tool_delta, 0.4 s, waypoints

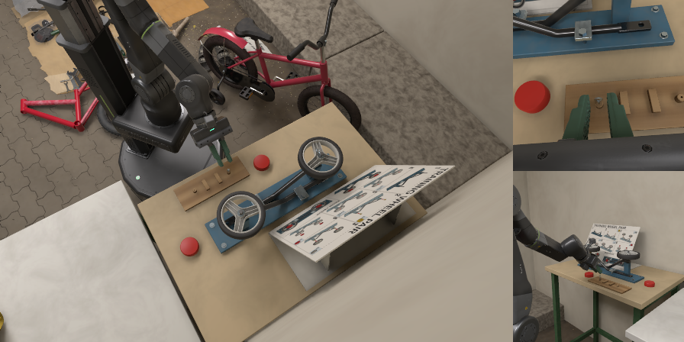R -71 896 450, 38 70 -61, -85 0 -53, 19. Camera 964, 3 91 42, 100 -3 0

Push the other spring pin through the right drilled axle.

R483499530501500501500
